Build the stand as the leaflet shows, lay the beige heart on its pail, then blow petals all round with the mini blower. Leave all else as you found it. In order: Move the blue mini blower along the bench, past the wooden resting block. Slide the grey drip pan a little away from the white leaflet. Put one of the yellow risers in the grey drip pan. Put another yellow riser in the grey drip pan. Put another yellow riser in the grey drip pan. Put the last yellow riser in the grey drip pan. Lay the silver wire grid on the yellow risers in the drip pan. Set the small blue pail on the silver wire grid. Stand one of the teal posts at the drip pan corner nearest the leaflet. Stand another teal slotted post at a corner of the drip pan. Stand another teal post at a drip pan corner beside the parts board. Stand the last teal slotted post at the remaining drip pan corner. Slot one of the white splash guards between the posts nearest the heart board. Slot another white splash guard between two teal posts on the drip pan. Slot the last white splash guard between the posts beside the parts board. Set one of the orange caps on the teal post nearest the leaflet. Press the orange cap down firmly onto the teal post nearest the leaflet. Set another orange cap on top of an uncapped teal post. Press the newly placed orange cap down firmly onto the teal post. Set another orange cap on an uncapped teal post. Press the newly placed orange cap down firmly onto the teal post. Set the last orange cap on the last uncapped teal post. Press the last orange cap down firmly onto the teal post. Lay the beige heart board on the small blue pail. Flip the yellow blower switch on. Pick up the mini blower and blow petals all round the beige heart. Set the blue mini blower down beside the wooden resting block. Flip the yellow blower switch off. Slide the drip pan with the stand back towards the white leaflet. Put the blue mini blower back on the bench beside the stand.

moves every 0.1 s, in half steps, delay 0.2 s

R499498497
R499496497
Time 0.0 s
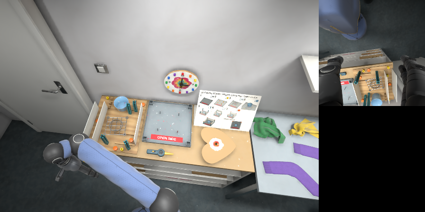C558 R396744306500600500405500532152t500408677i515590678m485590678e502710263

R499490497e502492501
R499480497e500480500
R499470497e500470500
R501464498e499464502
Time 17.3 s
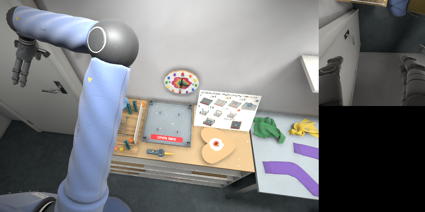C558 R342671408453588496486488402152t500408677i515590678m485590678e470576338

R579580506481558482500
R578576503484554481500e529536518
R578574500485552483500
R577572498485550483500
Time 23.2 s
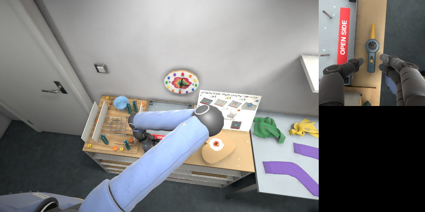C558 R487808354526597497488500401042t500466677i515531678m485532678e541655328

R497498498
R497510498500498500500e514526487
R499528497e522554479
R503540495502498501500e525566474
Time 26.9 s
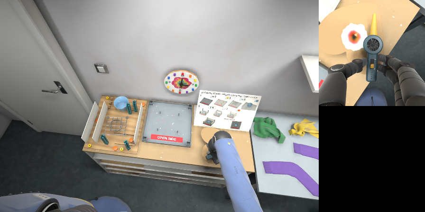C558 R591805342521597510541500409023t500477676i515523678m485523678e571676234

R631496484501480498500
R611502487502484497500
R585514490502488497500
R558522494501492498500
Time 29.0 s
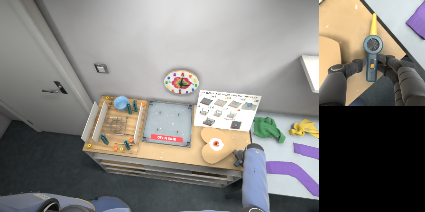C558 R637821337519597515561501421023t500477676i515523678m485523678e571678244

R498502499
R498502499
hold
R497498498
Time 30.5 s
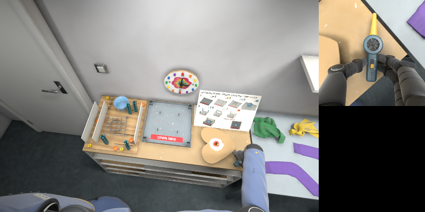C558 R637822337519597515561500421023t500477676i515523678m485523678e571678245

Rt500498500i500503500m500503500
Rt500498499i500504499m500504499
Rt500495500i500506500m500505500
Rt500495500i500504500
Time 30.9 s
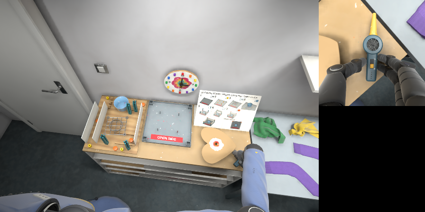C558 R637822337519597515561500421028t500474676i515525678m485526678e571678245

hold
hold
Rt500499500
hold
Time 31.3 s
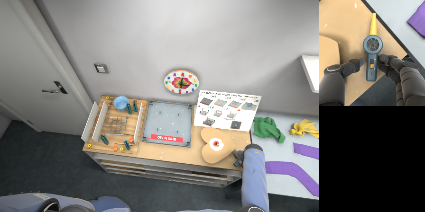C558 R637822337519597515561501421039t500468676i515530678m485530678e571678245

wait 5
R498472499
R496446499
R484424501502506501500
R470414508501514503500t500503500i500497500m500496500
R449422518502528504500t500504500i500496500m500495500
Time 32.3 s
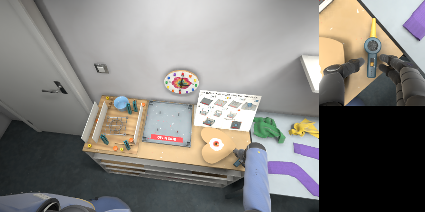C558 R636815337519597515560501420039t500468676i515530678m485530678e571677242

R426440529501540506500t500504500i500496500m500495500
R402462536502554508500t500504500i500496500m500495500
R386478545503562509500t500504500i500496500
R380484546504564508500t500507498i500495499m500494498
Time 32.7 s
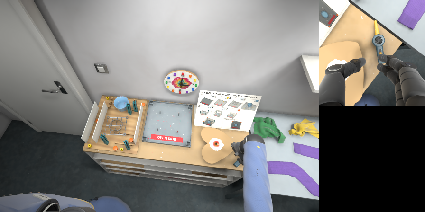C558 R624800342520597513539504408031t500472676i515526678m485525678e571675236

R384486544502564508500t500502500i500498500m500499500
R384486544503564509500t500506499i500495499m500495499e502492567
R383488543503564509500t500498501i500500501m500502501e500492570
R379486545503566509500i500501501e498492574
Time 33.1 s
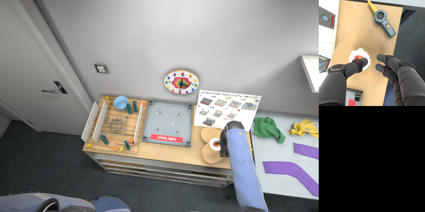C558 R599797352519598507491508401021t500478675i515522677m485521677e571675243

R379486545503566509500e495494574
R378484547503568509500
R379486545503566509500
R376486545503568509500
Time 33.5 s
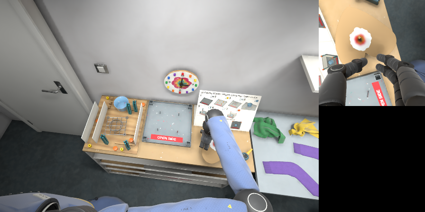C558 R573794361515599502445510417023t500476676i515522678m485522678e571673257

R379486545503568509500e488496574
R376486545505568511500e485496570
R379484545505566511500e486500566
R385486542503564509500e482502565
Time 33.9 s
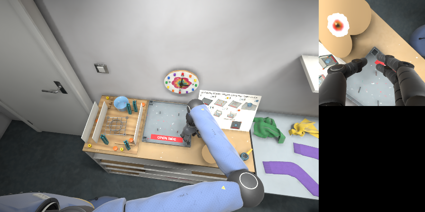C558 R547792372509600499410507456023t500476676i515522678m485523678e568672273

R389488540503560509500e484504562
R413490530503548507500
R440492519502534504500
R469492510502518504500
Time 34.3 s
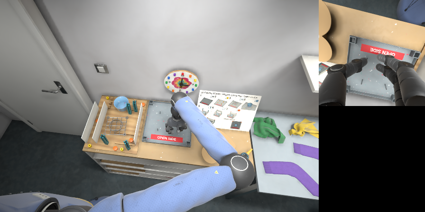C558 R523789381502600499400502501023t500476676i515522678m485523678e564672287

R490496500
hold
hold
hold
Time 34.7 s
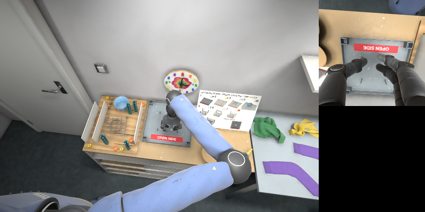C558 R517789383500600500401500513023t500476676i515522678m485523678e563672291

R496522495
R495550489
R494582484
R495598482500500500500e495534511
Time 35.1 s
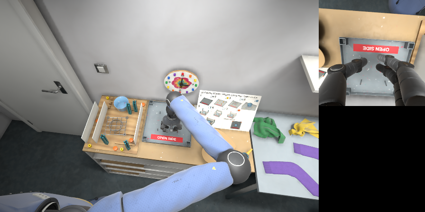C558 R517793382500600500401500513023t500476676i515522678m485523678e563673291

R495594482e494532513
R495574487e495530507
R495558487e497524505
R495544487
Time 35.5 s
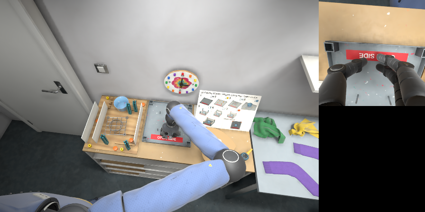C558 R516813379500600499401500513023t500476676i515522678m485523678e562680293

R496524485
R495506479
R494498469
R493496461
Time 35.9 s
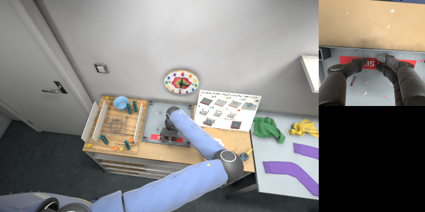C558 R516822376500600500401500513023t500476676i515522678m485523678e561684294

R492498448
R489498432
R489498424
R488498426i500501500
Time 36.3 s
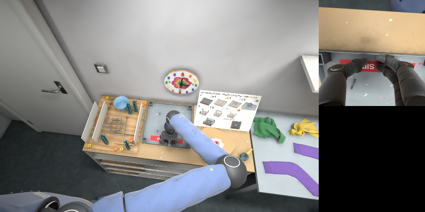C558 R515821370500600501401500514023t500476676i515522678m485523678e563684288

R489500424
R489500429e510496461
R488500436i500500499e508494467
R490500444
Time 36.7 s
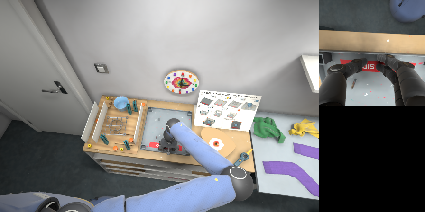C558 R513821357500600502401500514024t500476676i515523678m485523678e566684278

R495498472
R499496502
R499484519i500499500
R501468523i500498500
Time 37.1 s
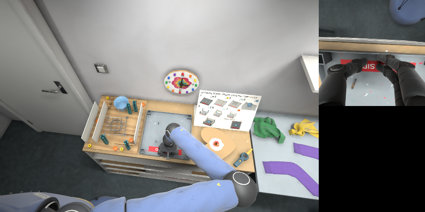C558 R512821351500600501401500514024t500476676i515524678m485523678e568683273

R502444518i500499500
R501424513
R498430506
R498450503
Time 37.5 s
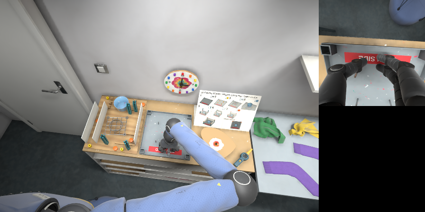C558 R513813355500600500401500513024t500476676i515522678m485523678e567681274

R497474501
hold
R498498499
hold
